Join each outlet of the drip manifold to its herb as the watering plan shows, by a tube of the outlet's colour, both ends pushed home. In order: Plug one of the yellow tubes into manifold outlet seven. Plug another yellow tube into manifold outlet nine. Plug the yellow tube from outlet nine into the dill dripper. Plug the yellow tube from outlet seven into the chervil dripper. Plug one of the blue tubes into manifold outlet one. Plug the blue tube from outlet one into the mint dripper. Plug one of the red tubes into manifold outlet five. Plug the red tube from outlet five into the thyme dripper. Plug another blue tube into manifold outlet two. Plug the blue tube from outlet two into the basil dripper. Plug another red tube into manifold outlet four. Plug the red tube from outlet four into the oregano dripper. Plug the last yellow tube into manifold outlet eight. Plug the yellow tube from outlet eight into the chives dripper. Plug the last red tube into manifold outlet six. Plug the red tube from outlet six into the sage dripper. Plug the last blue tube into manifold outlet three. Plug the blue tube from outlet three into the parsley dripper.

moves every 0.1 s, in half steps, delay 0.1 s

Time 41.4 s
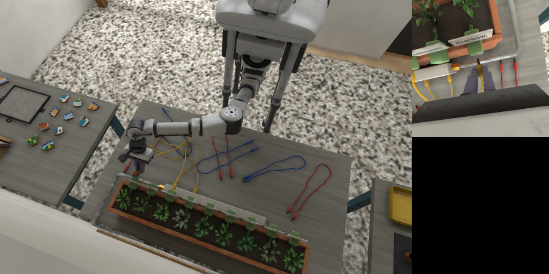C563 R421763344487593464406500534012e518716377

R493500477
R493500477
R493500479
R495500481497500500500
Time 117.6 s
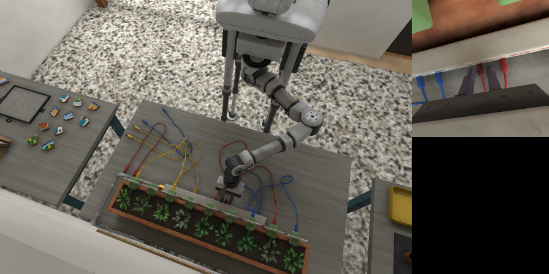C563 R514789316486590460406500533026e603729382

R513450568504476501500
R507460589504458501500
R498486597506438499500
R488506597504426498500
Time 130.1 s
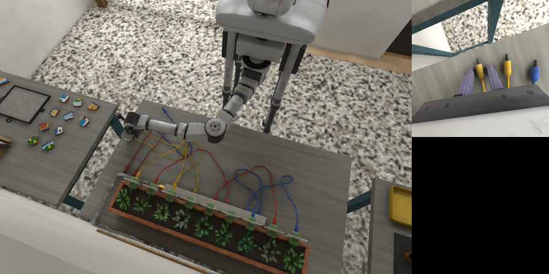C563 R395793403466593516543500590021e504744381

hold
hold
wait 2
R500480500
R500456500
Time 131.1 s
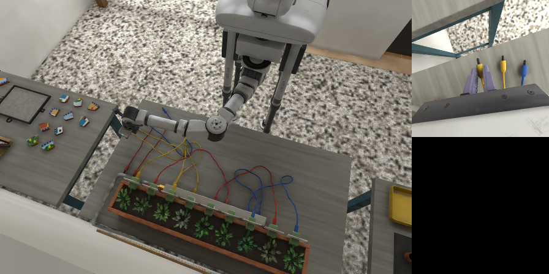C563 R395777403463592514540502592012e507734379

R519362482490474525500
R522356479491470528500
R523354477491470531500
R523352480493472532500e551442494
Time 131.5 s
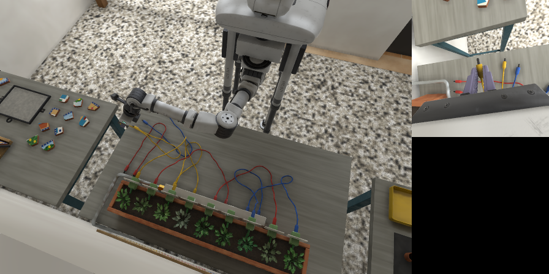C563 R400743398443582495515516597012e518718376

R524352478496472535500
R526352477496472535500
R524350478496474538500
R525350481498476539500e527478501
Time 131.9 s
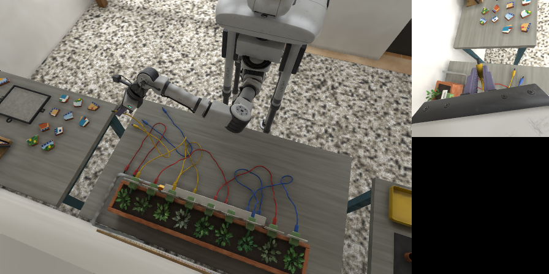C563 R405715394428567481493520598012e528706377

R526350480499478540500e518490499
R526352477499480540500e510492500
R526350480499482540500e500492503
R526354482499482540500e502484507
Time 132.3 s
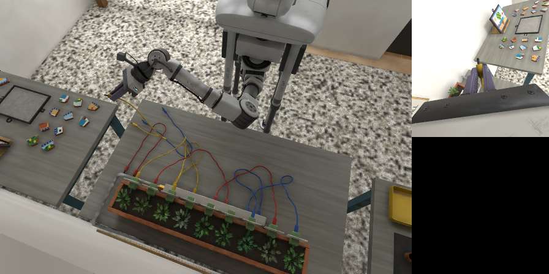C563 R411682389416543468472516595012e531704377

R522368482500486538500e503478510
R518384486501490531500e484494508
R510408490500492523500e474496510
R502430494501494516500e480488512
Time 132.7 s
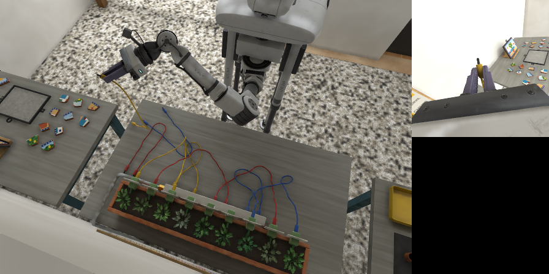C563 R416654386411521460461506592012e528701379

R501438498500496513500e477492513
R503440500500498513500e470496512
R510444497500496510500e480490512
R525444494502494507500e495482514
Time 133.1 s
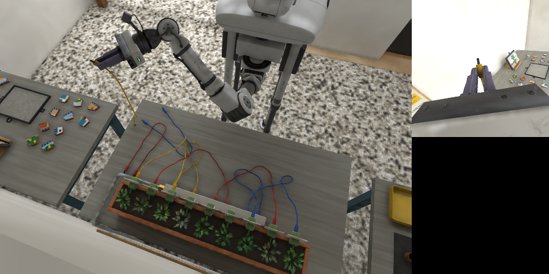C563 R417640385410512457457502590012e523699382

R561442490503488502500e503482510
R600444482504484498500e526476505
R634446475504478495500e556464503
R655450471505474494500e576458503
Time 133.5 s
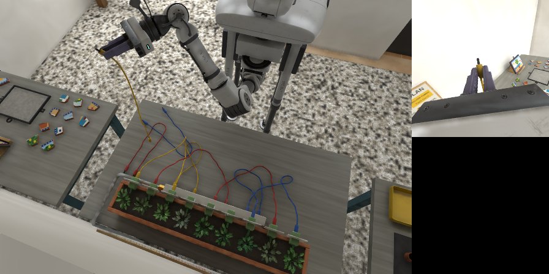C563 R432629383414513450449500586012e529693383

R662462471505472494500e583464501
R662476471504472495500e587476499
R663488470502472497500e601486497
R666496470502472497500e605494498
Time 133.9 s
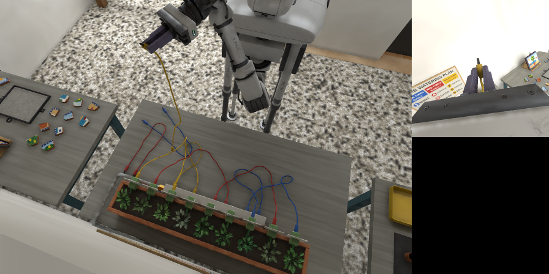C563 R467621376427517434433499574012e549688383

R666502470500472497500e598506498
R663508470498472499500e594518497
R660522470496472502500
R660538470495472504500e638542509
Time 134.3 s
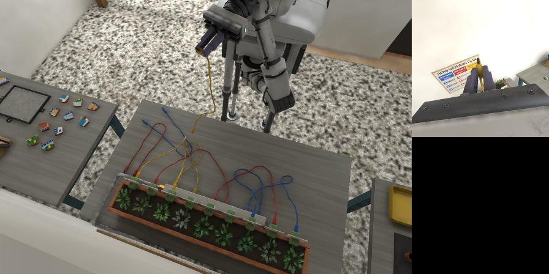C563 R507623370444515419418500557012e570692382

R652560471496474502500e678552535
R635576476499478502500e688562561
R582594486506484499500e651556567
R524610496514490495500e597538555
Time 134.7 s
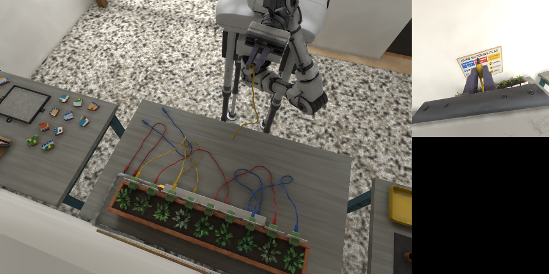C563 R533636365457513411410500543012e606704393

R475620503522494492500e551520535
R447626507526498490500e514510508
R431628510530498488500e494496495
R426628511530500488500e495482506
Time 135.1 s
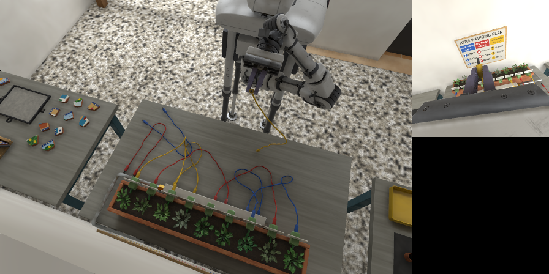C563 R526663366462529412408499540012e611707397

R427628512530500488500e489480501
R429628513531500489500e471486482
R427628512531498489500e458488470
R429628510529498489500e453492466
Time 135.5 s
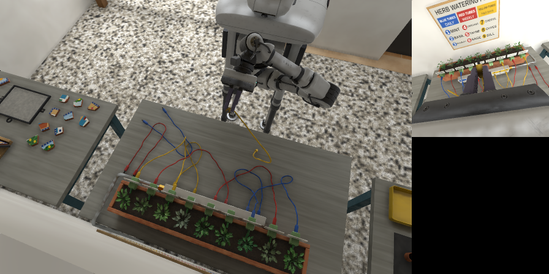C563 R511691368466551421408498538012e606703394

R431626504527500488500e450498463
R434626494527500488500e441514452
R439628480526498490500e441532446
R443628469525498491500e447540451
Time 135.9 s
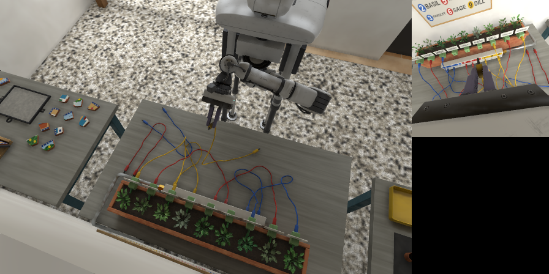C563 R496718368473569433407499536012e594706384

R447626464525498491500
R447626461523498490500
R447626461523498490500
R447626461523498490500
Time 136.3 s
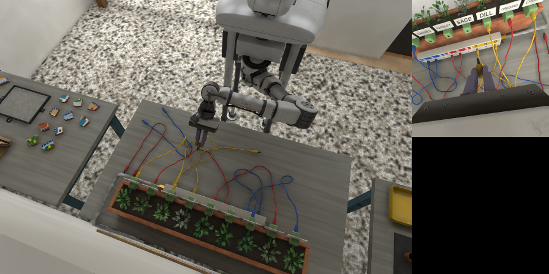C563 R484746360480582446406499534012e583714376

R452618460521500493500
R458610460516500495500
R468594460511498496500
R475580458505500496500
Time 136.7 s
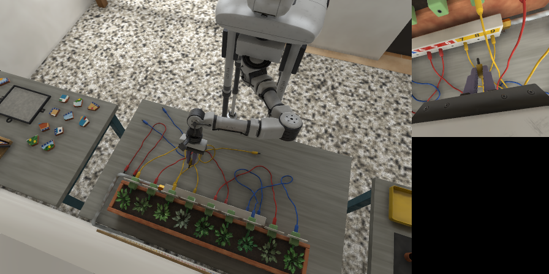C563 R474771352485590459406500533012e572725370

R482568458
R486560459
R489550466
R492538474
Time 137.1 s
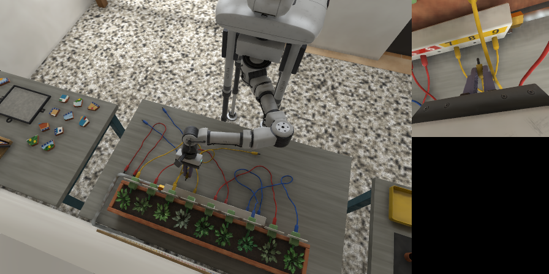C563 R471786344486591460406500533012e569732368

R497520485
R499506494
hold
R500500500
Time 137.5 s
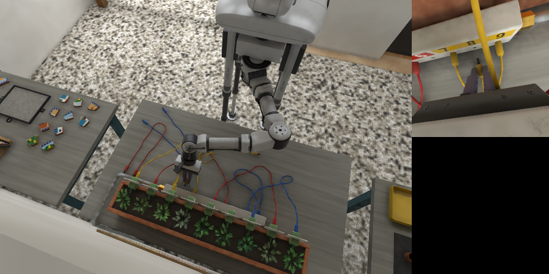C563 R470790341486591460406500533012e569734368

hold
hold
R498500493
R495500484503498500500
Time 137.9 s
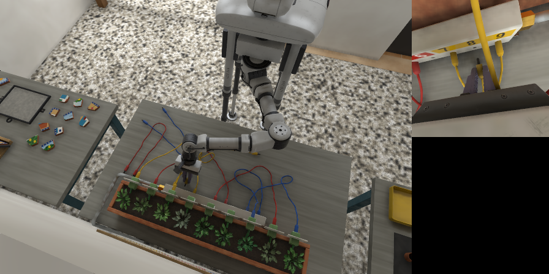C563 R470790341486591460406500533012e568734368

R493502477
R492502474
R492500474
R493500477
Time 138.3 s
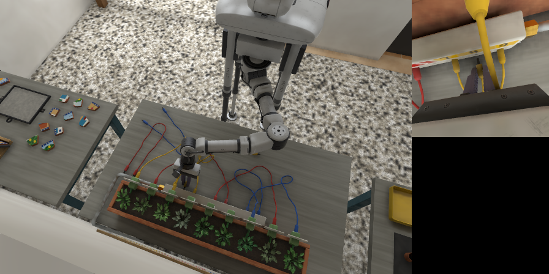C563 R468790335487591461405500533012e566734368

R492500478
R493500477
R493500479
R493500479
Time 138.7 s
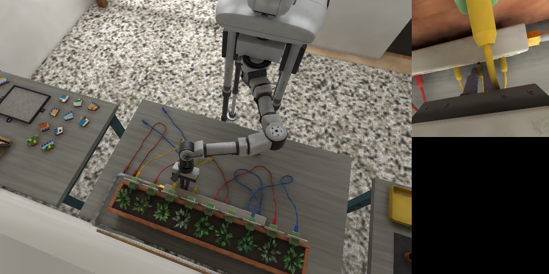C563 R467790332487592462405500533012e564735367

hold
hold
hold
hold
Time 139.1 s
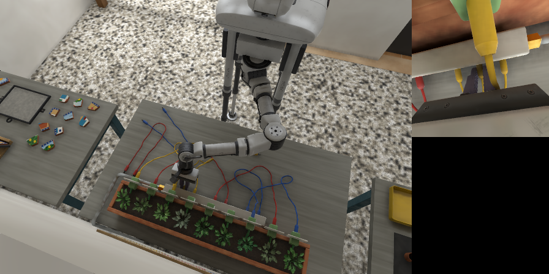C563 R467790332487592463405500533012e564735367

hold
R498502493
R500502500
hold
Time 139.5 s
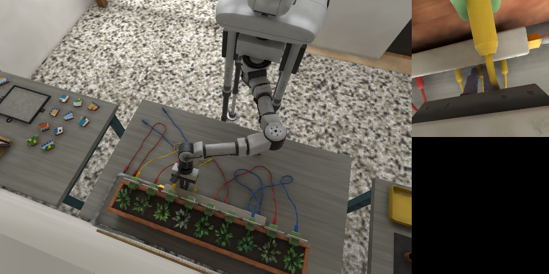C563 R467790332487591462405500533012e564735367

R502500501
hold
hold
R500500500501498498515
R500500500501498498513
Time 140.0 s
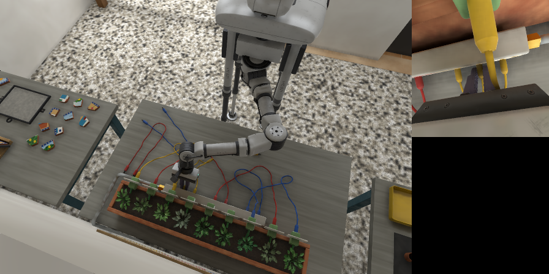C563 R467790332486591461405500533012e564735367

R502500501500500500500
hold
R502492507
R505478519500496500500
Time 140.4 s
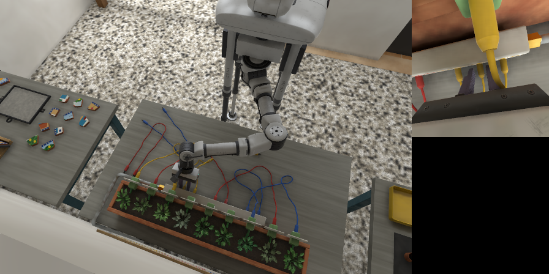C563 R467789333487591462405500532025e565734367

R519454535503490500504
R539426548504484501500e529468508
R565412540509474502500
R591414523512464501500
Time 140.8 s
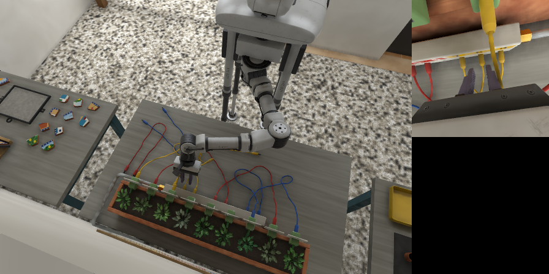C563 R473778340489592462403499524029e571728369

R612430509512452501500
R627450503513442500500
R637470503513436500500e579472536
R642486504510430497500e584454548
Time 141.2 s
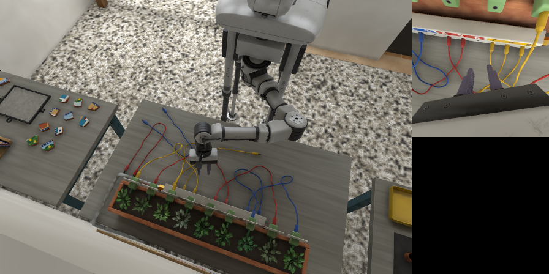C563 R502764342503595470402497480029e588721376

R644498504506428495500e579458551
R643504502505428494500
R640512503502430494500
R640520503499432492500
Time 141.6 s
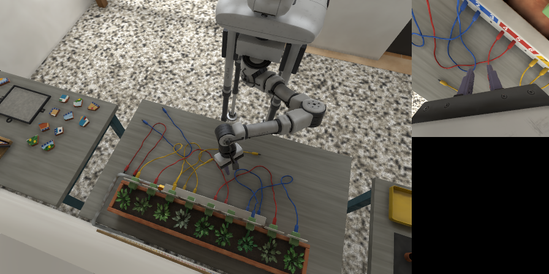C563 R528764343518596478421501438029e605715387

R634530503496436489500
R627540503494442488500
R617552503493448489500
R610560502492454491500e535490543
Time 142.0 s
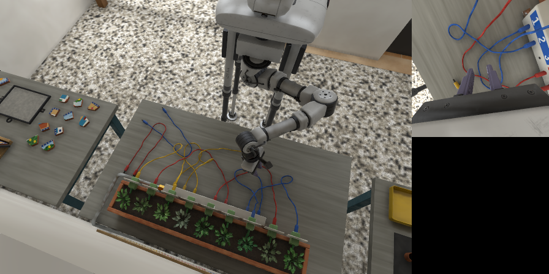C563 R556772344533593487457503410029e617716397

R590556502492464491500e524486534
R560542501495476494500e515498519
R532526502498488496500
R513510500
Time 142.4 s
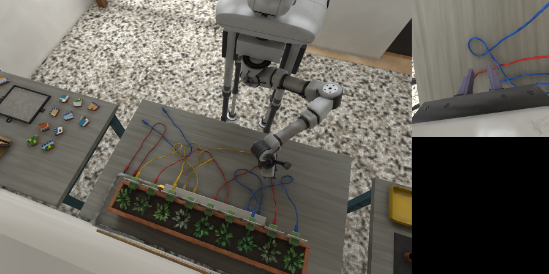C563 R573783344541591492480500402029e621715403

hold
R500500500
hold
B499499500
B496493500
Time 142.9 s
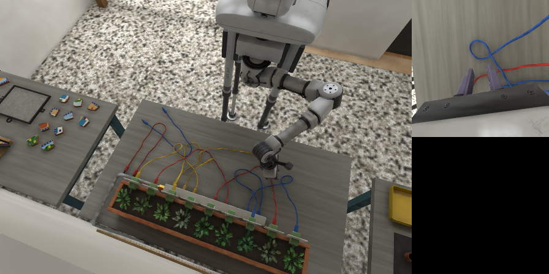C563 R573783345541591492480500402029e621715403

B493486500
B489478500
B486472499
B483467499
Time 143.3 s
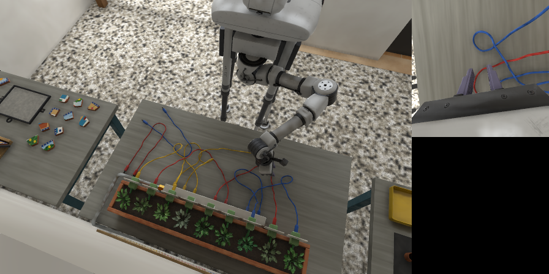C563 R567783351541591492480500402029e614715410

B481463500
B480461500
B480461499
B481462499
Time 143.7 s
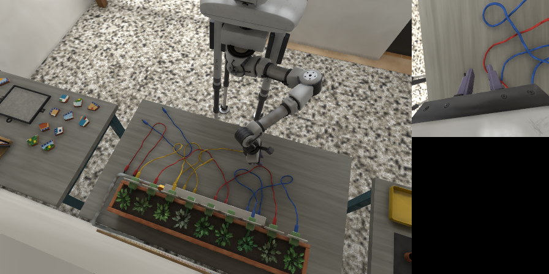C563 R554783365541591492480500402029e601715423

B483465500
B485469500
B487475500
B490481499
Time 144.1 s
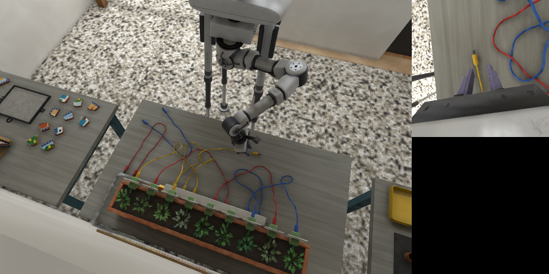C563 R542783377542591492480500402029e590715434

B494489500
hold
hold
hold
